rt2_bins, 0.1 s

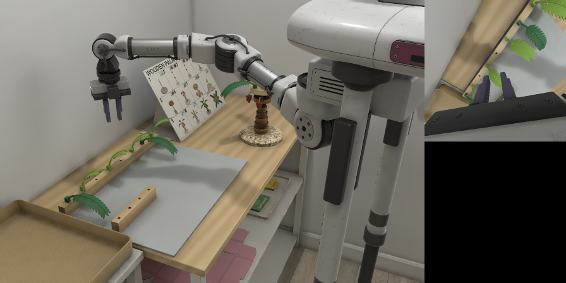R 880 118 217, 2 -1 -100, -42 -91 0, 24. Base. Camera -159 865 774, 57 -68 -46, -76 -64 -1

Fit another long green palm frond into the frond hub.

0 126 146 121 128 129 140 200 128 128 128
